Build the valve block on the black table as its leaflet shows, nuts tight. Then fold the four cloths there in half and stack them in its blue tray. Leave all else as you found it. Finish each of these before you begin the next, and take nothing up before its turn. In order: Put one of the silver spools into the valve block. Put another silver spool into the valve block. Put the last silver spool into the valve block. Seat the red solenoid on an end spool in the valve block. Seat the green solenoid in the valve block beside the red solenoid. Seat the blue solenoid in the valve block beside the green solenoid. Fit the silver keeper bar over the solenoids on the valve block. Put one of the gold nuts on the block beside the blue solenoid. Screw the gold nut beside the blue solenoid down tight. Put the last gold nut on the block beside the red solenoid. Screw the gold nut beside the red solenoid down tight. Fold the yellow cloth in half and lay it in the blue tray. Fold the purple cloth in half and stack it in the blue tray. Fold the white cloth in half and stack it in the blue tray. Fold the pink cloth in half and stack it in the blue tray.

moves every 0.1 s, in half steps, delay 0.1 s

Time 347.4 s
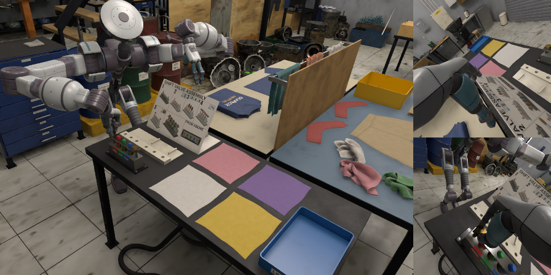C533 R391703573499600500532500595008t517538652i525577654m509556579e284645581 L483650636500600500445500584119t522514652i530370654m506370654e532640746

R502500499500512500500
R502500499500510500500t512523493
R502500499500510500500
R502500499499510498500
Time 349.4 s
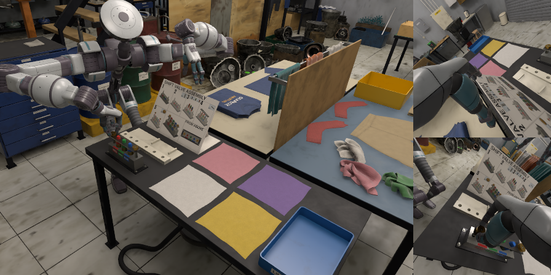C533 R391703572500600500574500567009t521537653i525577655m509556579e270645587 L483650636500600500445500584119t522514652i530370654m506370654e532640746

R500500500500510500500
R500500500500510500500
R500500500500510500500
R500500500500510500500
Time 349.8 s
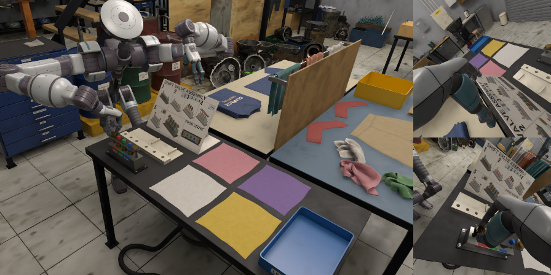C533 R391703572499600500578500562009t521537653i525577655m509556579e269645588 L483650636500600500445500584119t522514652i530370654m506370654e532640746

R500500500500510500500t512524492i502479493
R500500500500512500500
R500500500498512499500
R500500500498510499500
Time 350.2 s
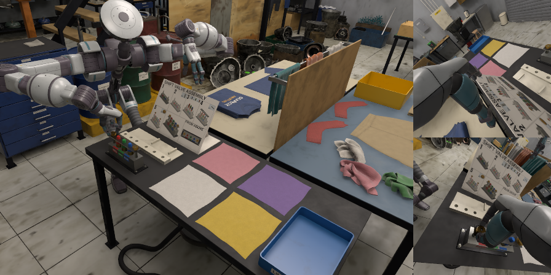C533 R391703572499600500582500557009t522537653i524578655m509556579e267645589 L484650636500600500445500584119t522514652i530370654m506370654e532640746

R500500500500514500500
R500500500500520500500
R498500499500522500500
R498500499500518500500
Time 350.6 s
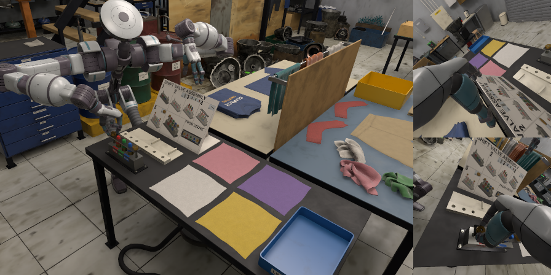C533 R392703572499600500587501550009t523537653i524577655m509556579e265646590 L484650636500600500445500584119t522514652i530370654m506370654e532640746

R500500500500512500500
R500500500498510499500
R500500500498510499500
R500500500501510498500e490494508
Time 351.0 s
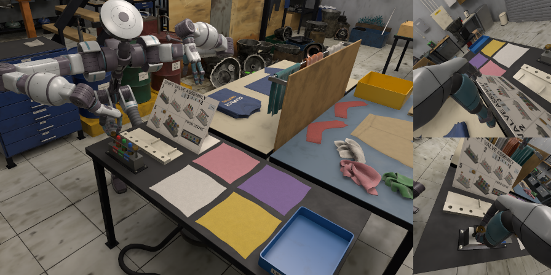C533 R391703572499600500591501542009t523537653i524578655m509556579e263646591 L484650636500600500445500584119t522514652i530370654m506370654e532640746

R500500500500514500500
R500500500500520500500
R500500500500526500500
R498500499500528500500
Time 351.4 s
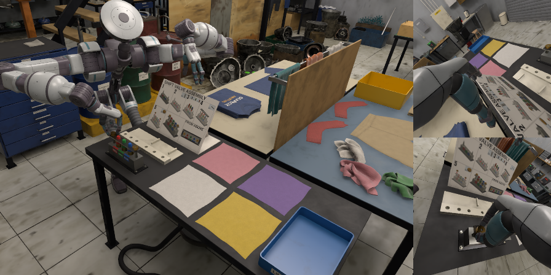C533 R392703572499600500594501534009t523537653i524577655m509556579e261645592 L484650636500600500445500584119t522514652i530370654m506370654e532640746

R498500499498528499500
R500500500498528499500t509524492
R500500500500528500500
R500500500500528500500
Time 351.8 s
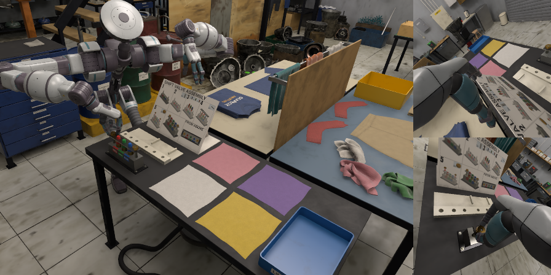C533 R391703572499600500599501517009t522537653i524578655m509556579e258645594 L484650636500600500445500584119t522514652i530370654m506370654e532640746

R500500500500494500500
hold
hold
hold
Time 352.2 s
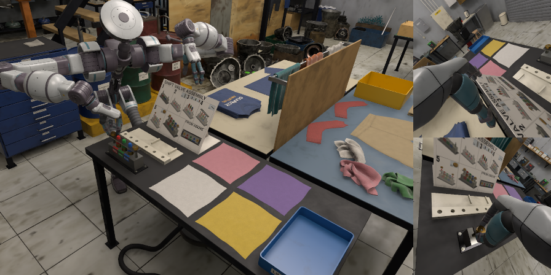C533 R391703572500600500599500515009t522537653i524577655m509556579e258646594 L484650636500600500445500584119t521514652i530370654m506370654e532640746

hold
R500500500500506500500
R500500500500510500500
R500500500500514500500
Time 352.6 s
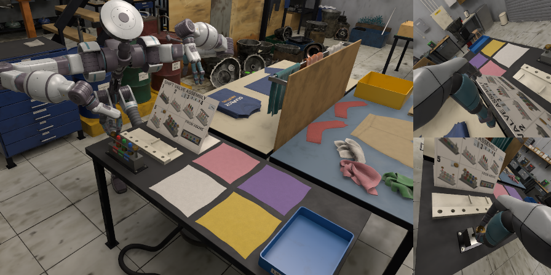C533 R391703572500600500599500515009t522537653i524578655m509556579e258646594 L484650636500600500445500584119t522514652i530370654m506370654e532640746

R500500500498514499500
R500500500498514499500
R500500500500514500500
R500500500500514500500
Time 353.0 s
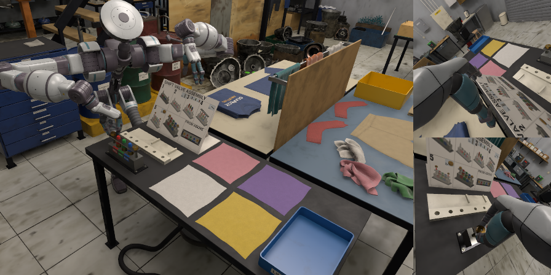C533 R391703572500600500600500507009t521537653i524578655m509556579e257646595 L483650636500600500445500584119t522514652i530370654m506370654e532640746

R500500500500512500500
R501500498499510502500
R501500498499508502500
R501500498500508500500
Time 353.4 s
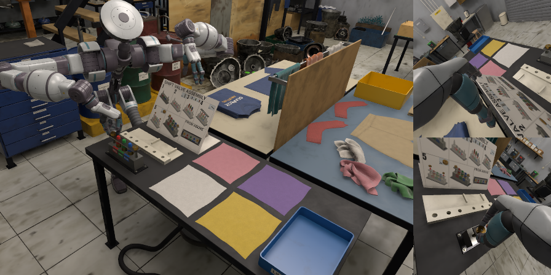C533 R391703572500600500600500500009t521537653i524578655m509556579e256646596 L483650636500600500445500584119t522514652i530370654m506370654e532640746

hold
R499500498498506499500
R501500498498508499500
hold
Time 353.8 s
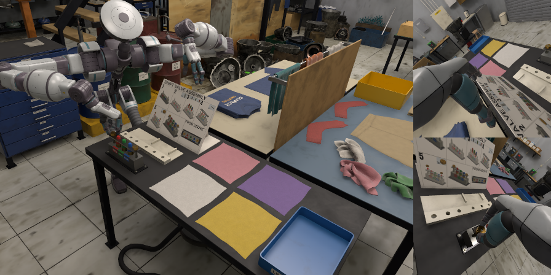C533 R391703572500600500600500498010t520537653i524578655m509556579e256646596 L483650636500600500445500584119t522514652i530370654m506370654e532640746

R499500498500506500500t513525492
R499500498499506502500e499488502
R501500498499508502500e498492501
Re500498500
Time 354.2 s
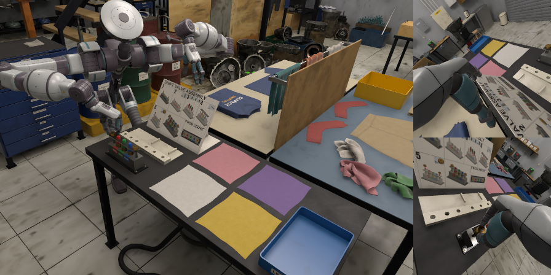C533 R391703572500600500600500495010t520537653i524578655m509556579e255646596 L484650636500600500445500584119t522514652i530370654m506370654e532640746

R499500496500508500500t504523493
R498500493500510500500
R497500495500510500500t499521493
R498500493498508499500
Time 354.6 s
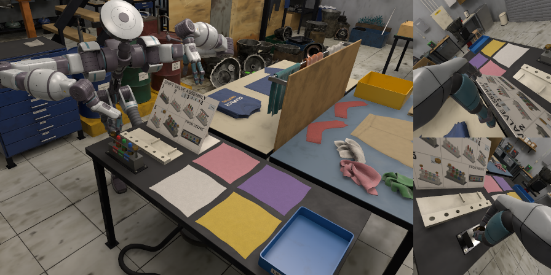C533 R392703573500600500600501490006t530539653i524577655m509556579e255646596 L484650636500600500445500584119t522514652i530370654m506370654e532640746

R498500493
hold
hold
R501502498500500500500t499520493
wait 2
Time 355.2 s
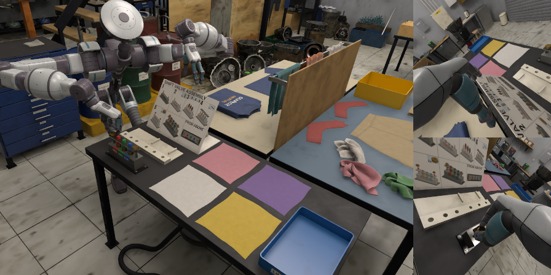C533 R392703573500600500599500488006t529539653i524577655m509556579e255646597 L484650636500600500445500584119t522514652i530370654m506370654e532640746

Rt498520493i503479492
R500500500500500500500
hold
hold
hold
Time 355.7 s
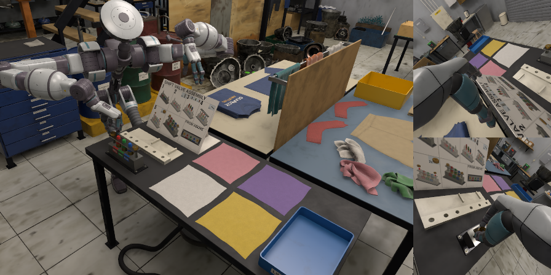C533 R392703574500600500599500488006t527539653i524576654m509556579e255646597 L484650636500600500445500584119t522514652i530370654m506370654e532640746

hold
Rt499511497i502490497
Rt501500500i500500501
Rt500499500i500501500
hold
R501502498t499500500i500500499
Rt500499500i500501500
Rt499496500i499505500m500500501
Rt496491500i498509500m500499506
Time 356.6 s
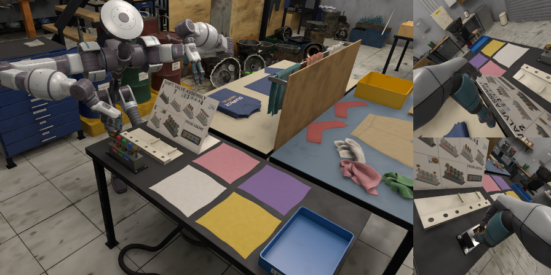C533 R392703573500600500599500488010t527536653i524578654m509556579e255646597 L484650636500600500445500584119t522514652i530370654m506370654e532640746

Rt495492500i499509500m500498509
Rt496495500i500505500m500498509
Rt498499500i500501500m500500507
Rt499500500m500501505
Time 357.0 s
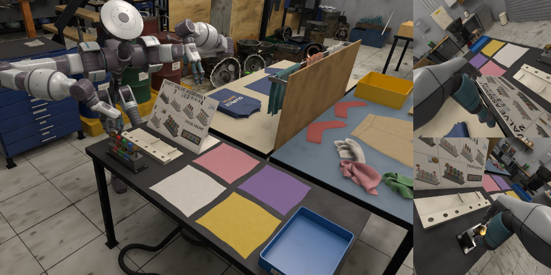C533 R392703573500600500599500488022t523528653i523588654m509553587e255646597 L484650636500600500445500584119t522514652i530370654m506370654e532640746

Rm500500503
Rt499500500m500500502
hold
hold
R499500496500498500500
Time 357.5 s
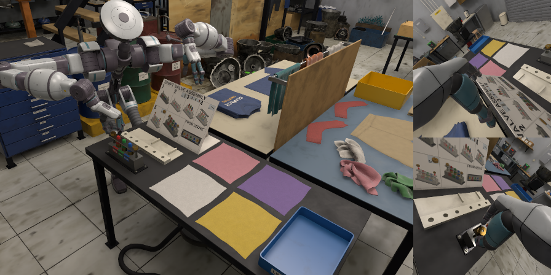C533 R392703573500600500599500488022t522528653i522588654m509554593e255646597 L484650636500600500445500584119t522514652i530370654m506370654e532640746

R498500493499494502500
R498500493499486502500
R499500496500478500500
R501500498500470500500
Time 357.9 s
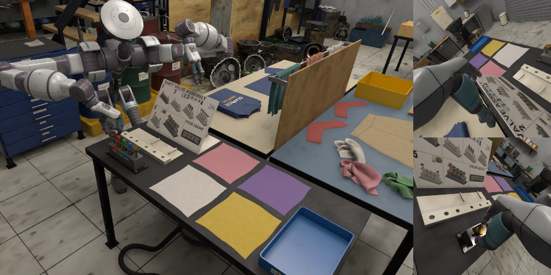C533 R391703572499600500600501495022t522528653i522588654m509554593e255646596 L484650636500600500445500584119t522514652i530370654m506370654e532640746

R500500500500466500500
R500500500502464501500
R500500500502464501500
R501500498502464501500e520494487
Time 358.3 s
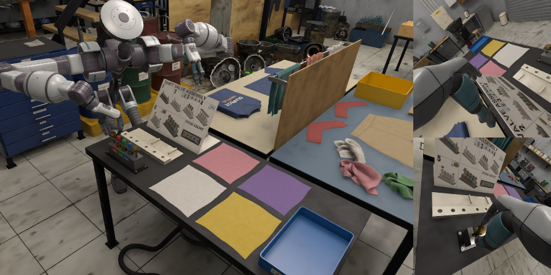C533 R391703572500600500598500519022t522528653i522588654m509554593e258647594 L484650636500600500445500584119t522514652i530370654m506370654e532640746

R501500498500464500500
R500500500500464500500
R500500500501464502500
R501500498501464502500
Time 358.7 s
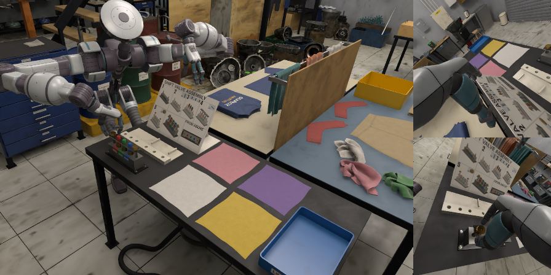C533 R391703572500600499590500543022t522528653i522588654m509554593e262646592 L484650636500600500445500584119t522514652i530370654m506370654e532640746

R501500498502464501500
R500500500500464500500e531498484
R498502499499464502500
R500500500499464502500
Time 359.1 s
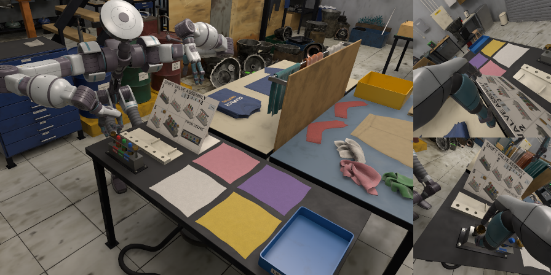C533 R391703572500600500576500564022t522528653i522588654m509554593e268647588 L484650636500600500445500584119t522514652i530370654m506370654e532640746

R500500500501464502500e536498481
R502500499501464502500
R501500498500464500500
R500502500500464500500e538494483
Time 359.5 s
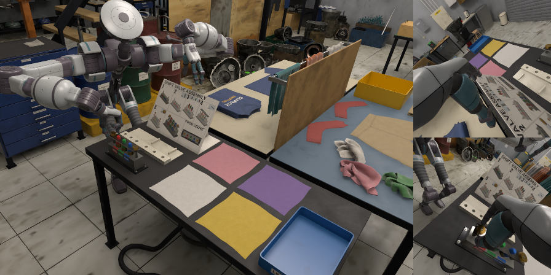C533 R391703572500600500558500582022t522528653i522588654m509554593e275646585 L484650636500600500445500584119t522514652i530370654m506370654e532640746

R498500499499464502500
R500498500499464502500
R500500500501464502500
R502502501501464502500
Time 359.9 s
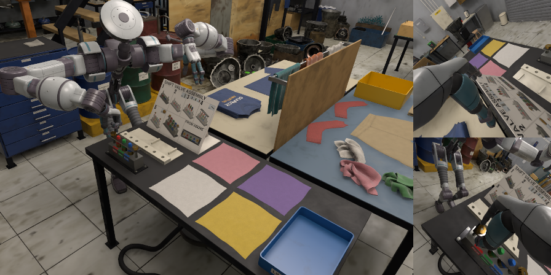C533 R391703572500600500535500594022t522528653i522588654m509554593e281646582 L484650636500600500445500584119t522514652i530370654m506370654e532640746

R501500498499464502500e534492488
R500500500499468502500
R500500500499472502500
R500500500500480500500
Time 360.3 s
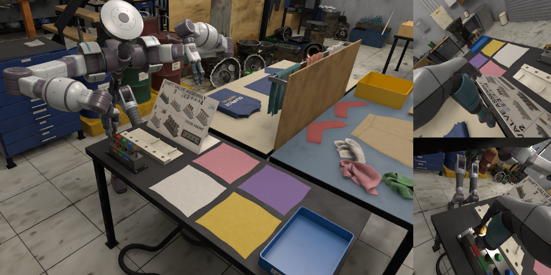C533 R391703572500600500512500599022t522528653i522588654m509554593e288645580 L484650636500600500445500584119t522514652i530370654m506370654e532640745

R500500500500486500500
hold
hold
hold
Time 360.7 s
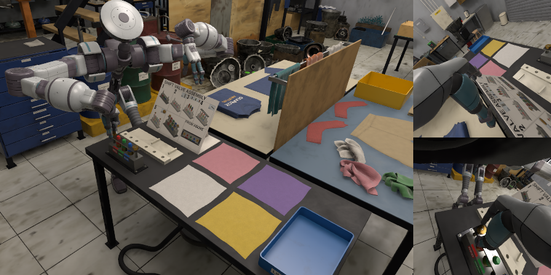C533 R391703572500600500503500600022t522528653i522588654m509554593e291645579 L484650636500600500445500584119t522514652i530370654m506370654e532640746

Rt500503500i500498500
Rt500505500i500496500
hold
Rt499504500i500496500
Rt500503500i501496500
Rt500503500i500501500
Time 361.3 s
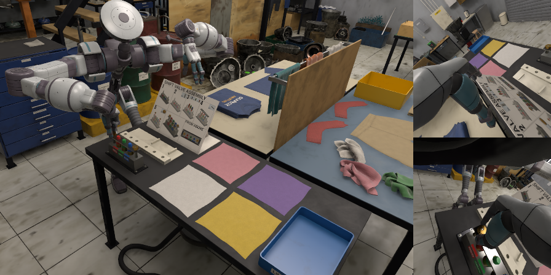C533 R391703572500600500504500600016t522533653i523584655m509554593e291645579 L484650636500600500445500584119t522514652i530370654m506370654e532640746

Rt500504500
hold
Rt500504500
Rt500504500
Rt500501500
Rt501508497i501491498m500500498
Rt501515495i502484496m500499496
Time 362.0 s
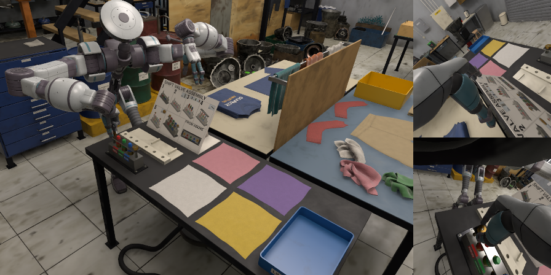C533 R391703572500600500504500600010t522539653i523585655m509554593e291645579 L484650636500600500445500584119t522514652i530370654m506370654e532640746

Rt501511496i502488497
Rm500500496
Rt500511497m500500496
Rt501512497m500500496
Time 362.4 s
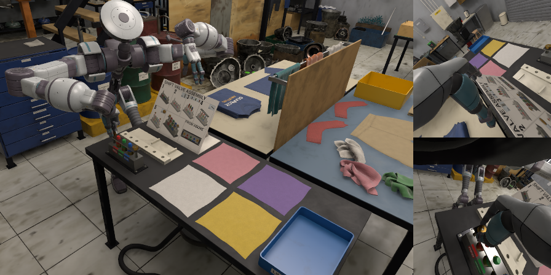C533 R391703572500600500504500600008t522540652i524582654m509553588e291646579 L484650636500600500445500584119t522514652i530370654m506370654e532640746

Ri501489498m500500496
Rt501513496i501488497m500500496
R500500500500502500500t501514496i501487497m500500496
R500500500500510500500t501515496i502486496m500501497
